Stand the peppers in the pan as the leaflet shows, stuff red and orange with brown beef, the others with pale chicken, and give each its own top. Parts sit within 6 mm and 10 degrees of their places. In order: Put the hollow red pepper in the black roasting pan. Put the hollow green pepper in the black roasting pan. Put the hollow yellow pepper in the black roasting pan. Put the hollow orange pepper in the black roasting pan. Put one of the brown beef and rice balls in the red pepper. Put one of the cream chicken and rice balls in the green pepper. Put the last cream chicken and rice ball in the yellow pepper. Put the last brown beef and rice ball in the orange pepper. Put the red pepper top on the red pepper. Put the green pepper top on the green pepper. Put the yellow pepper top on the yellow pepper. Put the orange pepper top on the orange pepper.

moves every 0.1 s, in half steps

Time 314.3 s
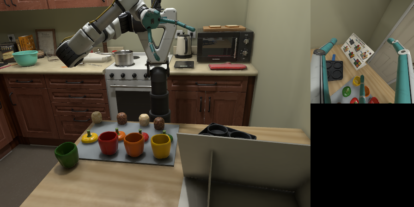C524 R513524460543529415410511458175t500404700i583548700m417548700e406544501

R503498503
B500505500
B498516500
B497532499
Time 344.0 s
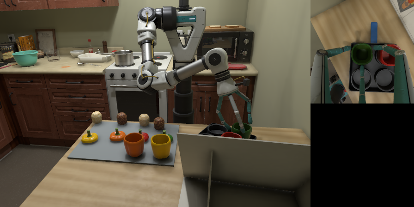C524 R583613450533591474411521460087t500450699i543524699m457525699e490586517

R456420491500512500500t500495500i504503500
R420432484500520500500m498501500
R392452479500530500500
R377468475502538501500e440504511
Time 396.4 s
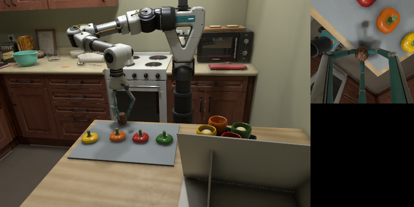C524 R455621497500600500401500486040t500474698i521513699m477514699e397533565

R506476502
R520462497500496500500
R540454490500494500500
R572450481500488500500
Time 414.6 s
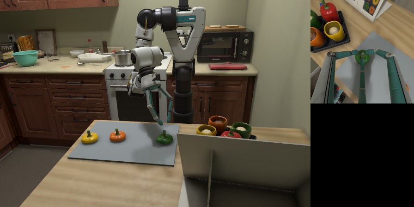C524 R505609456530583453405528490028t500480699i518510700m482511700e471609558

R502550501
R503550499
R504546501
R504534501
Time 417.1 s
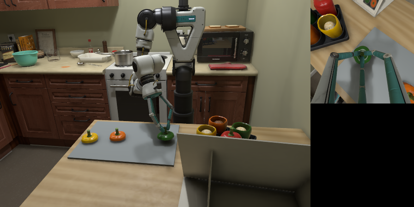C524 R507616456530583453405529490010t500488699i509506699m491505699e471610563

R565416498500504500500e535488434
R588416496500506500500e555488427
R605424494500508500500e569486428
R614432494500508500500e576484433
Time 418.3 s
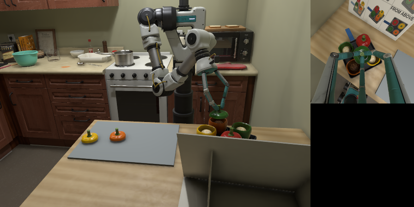C524 R562593452523583450404528504009t500488699i509506699m491505699e507600538

R626504496498508499500e570476491
R614512495e561478494
R591516499e546484499
R563516499498502499500e530490501
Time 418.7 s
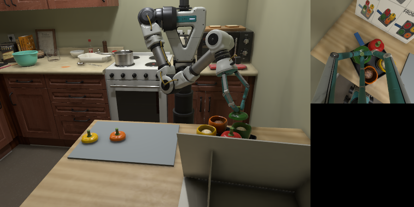C524 R580595452521583449404528507009t500488699i509506699m491505699e518597537

R536510501
hold
hold
hold
hold
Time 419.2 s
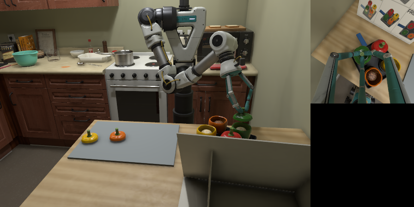C524 R583596451521583448404528507009t500488699i509506699m491505699e520596537

R503510499506500502500
R503524497509500504500
R506538496511500504500
R505542498509500504500
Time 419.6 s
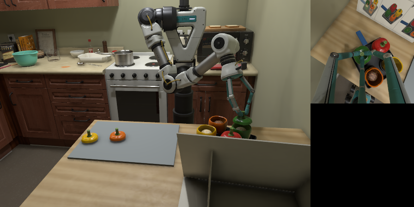C524 R583601451519586452404526508009t500488699i509506699m491505699e521596537

R504538500
R502530501504500501500t500507498i492493497m509496497
R502520501t500502499i497498499m503498499
R501510503t500499500i500501500m499500500
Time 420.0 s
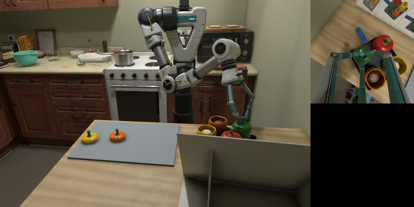C524 R583606451519587454404525509010t500487699i510506699m491505699e521597538

R501504503t500499500i501501500m499500500
Rt500498500i501501500m498501500
Rt500498500i502501500m498501500
Rt500498500m498501500
Ri503501500m497502500
Rm497502500
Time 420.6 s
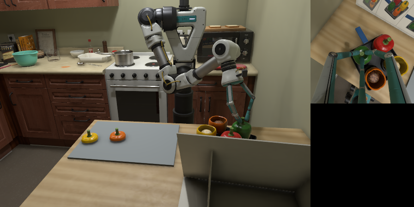C524 R583607451519587454404525509019t500484699i514508699m487507699e521597539

R501490503t500499501i502501500e497496492
R501474503m498502501e501490486
R486460503t500497500i503502500m496503501
R457452505500504500500t500497500
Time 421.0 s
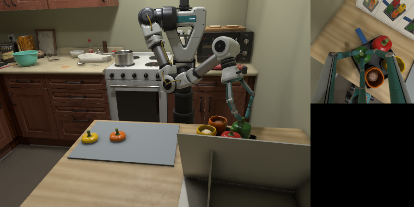C524 R582603451519587454404525509025t500481699i516509699m484510700e521596537

R422458508498508499500
R392470511497512501500m499500500e454518503
R375486513497514501500e440526511
R367494514499516502500e434528515
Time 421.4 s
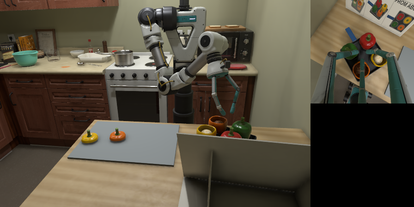C524 R568598452516586452404526514028t500480700i517510700m482510700e515598538

R364500513500518500500e435528522
R366502514499518502500e437526524
R366506514499520502500e436524526
R367506514499520502500e438522527
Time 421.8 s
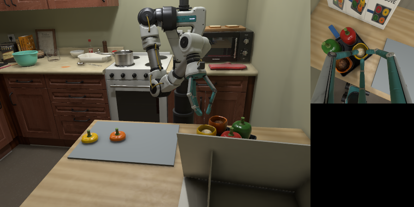C524 R542599454511586450407526525028t500480700i517510700m482510700e504603542

R367506514499522502500e438520527
R368506513497524501500e440518528
R368508513497524501500e441518530
R368508513497524501500e440516532
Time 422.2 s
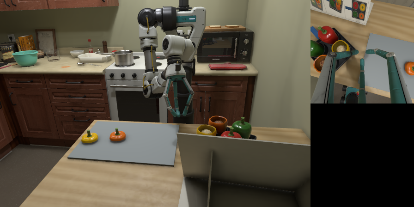C524 R519600455504585448411527536028t500480700i517510700m482510700e494607547

R367508514499524502500e442512533
R367508514499524502500e442510533
R367510514499524502500e444508534
R368510513497524503500e444508534
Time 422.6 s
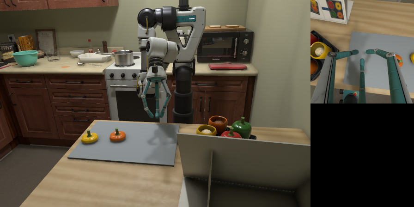C524 R496602457497585448416527548028t500480700i517510700m482510700e484608552

R368510513497524503500e446506533
R368508513497524501500e446504533
R368510513497524501500e449502531
R368510513497524501500e449500531
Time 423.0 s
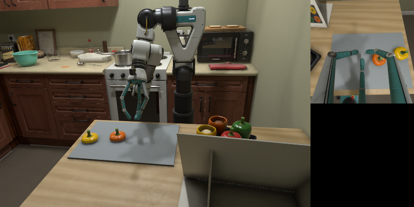C524 R473604458490584447423527558028t500480700i517510700m482510700e475609558

R368510513497522501500e451500530
R368510513497520501500e450496528
R368510513497520501500e453494527
R367510514499518502500e451492526
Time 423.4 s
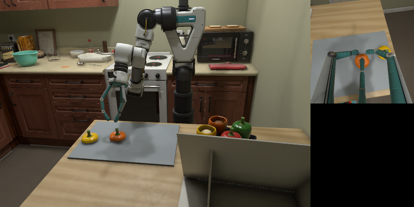C524 R450606460484584448431528566028t500480700i517510700m482510700e467609563

R370510513499516502500e453492522
R375510513499514502500e455490521
R393508509499512502500e461492517
R419504509
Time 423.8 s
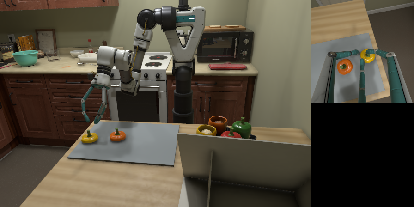C524 R430609462480584449436528571028t500480700i517510700m482510700e460608566

R450502506499506502500
R474498505
R493498502
hold
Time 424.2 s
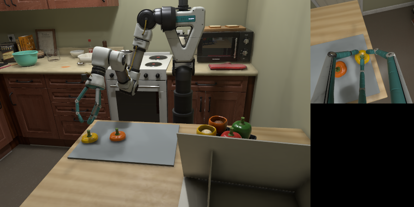C524 R424609462478583449437528573028t500480700i517510700m482510700e458607566

R504498501
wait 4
R504496501
hold
hold
R502506501
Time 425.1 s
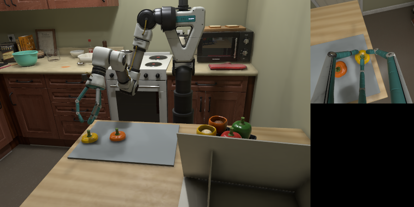C524 R425609462478583449437528573028t500480700i517510700m482510700e458607566

R502518501
R502536501
R502546501
R502548501e507508531
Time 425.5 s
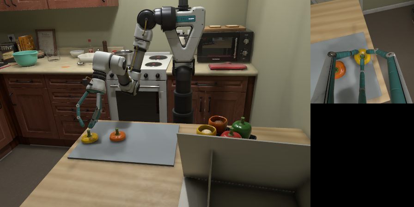C524 R425615462478583449437528573028t500480700i517510700m482510700e460608569

R502542501
R503534503
R503524503
R503514503
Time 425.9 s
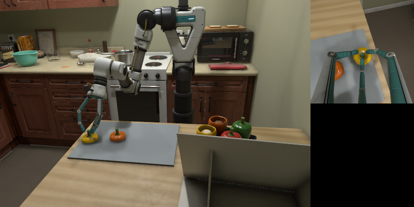C524 R425621462478583449437528573028t500480700i517510700m482510700e461609573

hold
hold
Rt500503500i498498500m502499500
R502498501t500505500i496497500m504498500
Rt500505500i496498500
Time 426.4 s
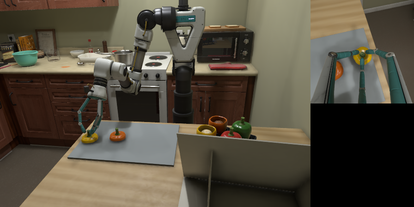C524 R425622462478583449437528573022t500483700i516509700m485508699e461609573

Rt500505500i495498500m504498500
Rt500505500i496498500m504498500
Rt500505500i496497500m504498500
Rt500501500i500499500m504498500
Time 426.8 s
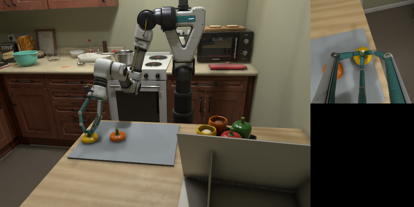C524 R425622462478583449437528573013t500488700i512507700m489506700e461609573

Rt500504498i495497497m504498498
Rt500508496i489494495m509495496
Rt500512495i484491493m512493494
Rt500511496i486491494m512493495
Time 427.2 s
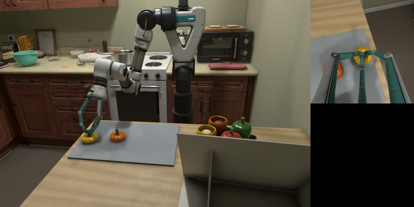C524 R425622462478583449437528573010t500490699i511507699m491506699e461609573

Rt500510497
hold
hold
R504482501
R508466501500498500500
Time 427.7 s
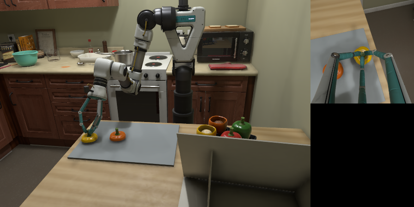C524 R425622462478583449437528573010t500490699i511507699m491505698e461609573

R531442497498494499500
R558428495500492500500e495492464
R589424492500488500500e504494457
R610430489500484500500e512496453
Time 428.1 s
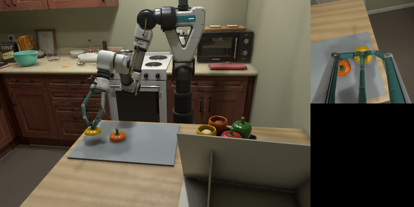C524 R430613461480583448435528571010t500490699i511507699m491505698e461608568

R624442486500480500500e524498456
R630452487500478500500e530500456
R634460488500476500500e533498459
R636466487500476500500e537498461
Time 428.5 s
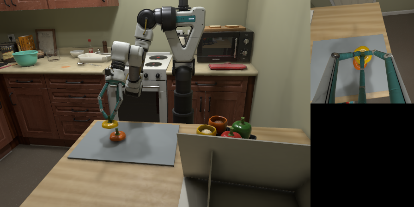C524 R453603459486583446426528562010t500490699i511507699m491505698e466608560

R636470487501474498500e539498462
R637472485501474498500t500509497i486490495m512495496e539498462
R636478487501472498500e541496462
R637478485500472500500e542496465
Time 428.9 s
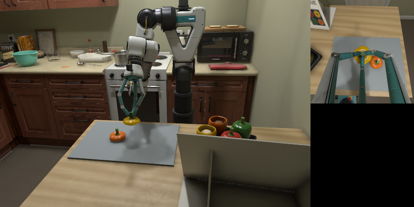C524 R473599456493583445419528552010t500490699i511507699m491505698e473608554

R636482487500472500500e546494466
R637482485498472499500e548494465
R639486486499472497500e549494468
R639488486499472497500e549492468
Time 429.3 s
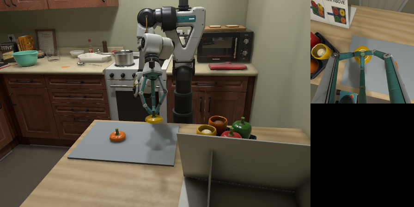C524 R499596453503583444411528537010t500490699i511507699m491506699e481607548

R639490486501474498500e551490469
R639492486500474500500e553488469
R639496486500476500500e555486470
R639498486500478500500e556486473
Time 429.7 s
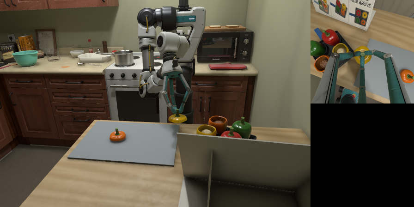C524 R520595451510583446407528525010t500490699i511507699m491506699e490605542

R634500486499482497500e556486477
R624500486499484497500e553486480
R601502490499488497500e542488486
R573502494
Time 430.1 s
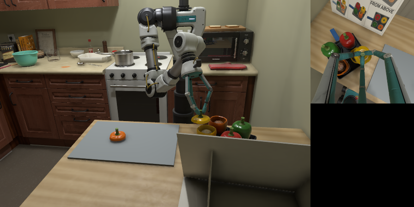C524 R542596449516583447405528515010t500490699i511507699m491506699e499602539

R542500497500496500500
hold
hold
hold
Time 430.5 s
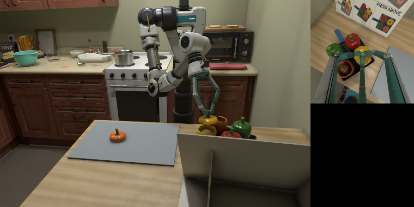C524 R549596448517583447405528513010t500490699i511507699m491506699e502601538

hold
hold
R502512501504500501500
R502526501507500503500
R502540501511500504500
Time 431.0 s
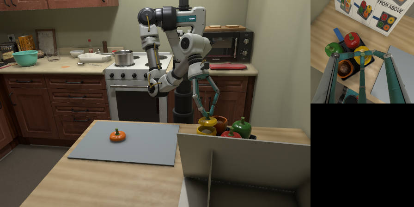C524 R549599448517585450405527514010t500490699i511507699m491506699e502601538

R502544501509500504500
R504540501
R504532501t500506498i489492495m509496496
R503518503t500502500i496497499m503499499
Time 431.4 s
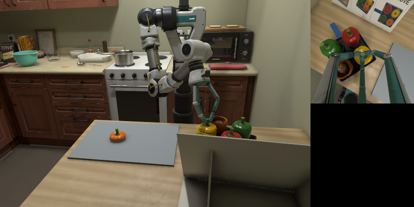C524 R549605448516587453404525515010t500490699i511507699m491506699e502603540

R502508501500500500500t500499500i501500500m499500500e489502500
Rt500499500i501501500m499501500
R502500501t500499500i501501500m498501500
R501500503t500498500i502501500m498501500
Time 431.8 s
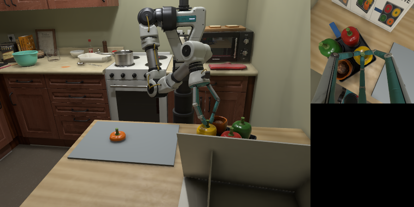C524 R549606448516587453404525515014t500487699i513508700m489507699e500603540

Rt500497500i503502500m497502500
Ri502501500
Rt500497500m498501500
R502488501m498501501
R502474501t500498500
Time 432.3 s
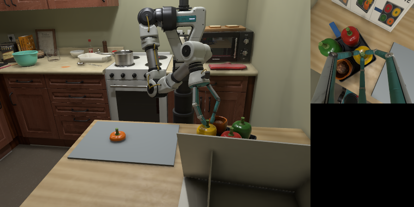C524 R548606448516587453404525515021t500483699i515509700m486508699e500603540

R485458505500502500500t500496500i503501499m496502500
R455450510500506500500i503501500
R419456520500512500500m498501500e471502497
R389474525497516501500e452512513
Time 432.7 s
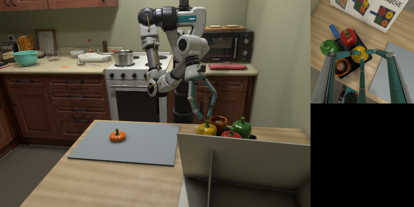C524 R542599449515587452405526517028t500479699i518510700m483510699e500602538

R371492529497522501500e440520528
R364504528497526501500e440522539
R364508528497528501500e440520543
R366512529499530502500e443520546
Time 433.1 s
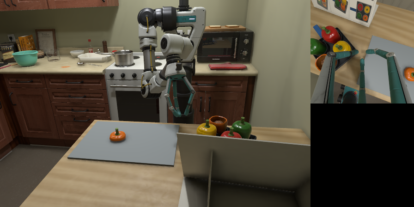C524 R520599453508586449408526529028t500479699i518510700m482510699e490605544

R366514529499530502500e444518549
R364516528497532501500e445516552
R364518528497532501500e447516552
R364518528497532501500e446514554
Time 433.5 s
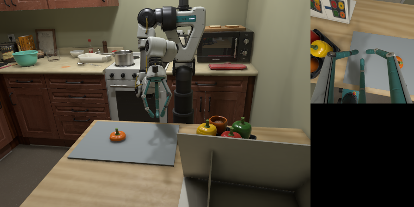C524 R496602457499585448415527545028t500479699i518510700m482510699e481608553

R366518529497532501500e449510553
R367520527497530501500e451508554
R369520528497526501500e452506552
R373520527499522502500e452504550
